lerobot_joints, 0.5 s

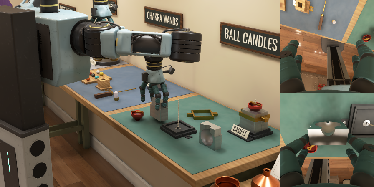R joints 93 69 -106 134 -99 79 -9, 346 -224 87, 0 0 -100, -27 -96 0, 65, tips 18 -39 131, 19 42 131, -19 52 131, -19 -52 131. L joints 112 40 -86 113 -68 99 -15, 385 109 295, 0 0 -100, 0 -100 0, 112, tips 19 66 131, 19 -66 131, -19 -66 131, -19 66 131. Torso joints 704. Camera -776 -1222 643, 68 65 -33, 69 -73 -1
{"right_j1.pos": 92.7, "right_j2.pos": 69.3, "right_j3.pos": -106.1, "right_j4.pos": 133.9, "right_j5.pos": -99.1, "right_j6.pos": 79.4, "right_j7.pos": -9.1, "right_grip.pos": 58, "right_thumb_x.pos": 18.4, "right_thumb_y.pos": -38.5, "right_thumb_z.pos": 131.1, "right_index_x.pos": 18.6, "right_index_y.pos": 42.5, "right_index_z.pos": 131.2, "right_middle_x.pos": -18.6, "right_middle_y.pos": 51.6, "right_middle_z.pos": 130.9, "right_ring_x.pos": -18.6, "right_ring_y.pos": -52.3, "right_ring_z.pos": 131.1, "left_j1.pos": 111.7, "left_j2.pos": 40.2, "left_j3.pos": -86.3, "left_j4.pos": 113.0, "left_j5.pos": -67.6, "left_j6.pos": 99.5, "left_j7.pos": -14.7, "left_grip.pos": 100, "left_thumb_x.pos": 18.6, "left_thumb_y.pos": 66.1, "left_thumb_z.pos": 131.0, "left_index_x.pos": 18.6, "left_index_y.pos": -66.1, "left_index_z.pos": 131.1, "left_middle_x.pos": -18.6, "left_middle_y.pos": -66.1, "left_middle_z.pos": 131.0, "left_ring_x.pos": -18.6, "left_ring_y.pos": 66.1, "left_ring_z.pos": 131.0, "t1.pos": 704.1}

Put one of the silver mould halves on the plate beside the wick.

{"right_j1.pos": 94.2, "right_j2.pos": 85.1, "right_j3.pos": -105.0, "right_j4.pos": 142.2, "right_j5.pos": -98.4, "right_j6.pos": 83.0, "right_j7.pos": -17.4, "right_grip.pos": 45, "right_thumb_x.pos": 19.1, "right_thumb_y.pos": -29.1, "right_thumb_z.pos": 130.8, "right_index_x.pos": 18.6, "right_index_y.pos": 26.3, "right_index_z.pos": 130.2, "right_middle_x.pos": -18.6, "right_middle_y.pos": 52.0, "right_middle_z.pos": 130.8, "right_ring_x.pos": -18.6, "right_ring_y.pos": -52.0, "right_ring_z.pos": 130.8, "left_j1.pos": 111.7, "left_j2.pos": 40.2, "left_j3.pos": -86.3, "left_j4.pos": 113.1, "left_j5.pos": -67.6, "left_j6.pos": 99.5, "left_j7.pos": -14.7, "left_grip.pos": 100, "left_thumb_x.pos": 18.6, "left_thumb_y.pos": 66.1, "left_thumb_z.pos": 131.0, "left_index_x.pos": 18.6, "left_index_y.pos": -66.1, "left_index_z.pos": 131.1, "left_middle_x.pos": -18.6, "left_middle_y.pos": -66.1, "left_middle_z.pos": 131.0, "left_ring_x.pos": -18.6, "left_ring_y.pos": 66.1, "left_ring_z.pos": 131.0, "t1.pos": 704.2}
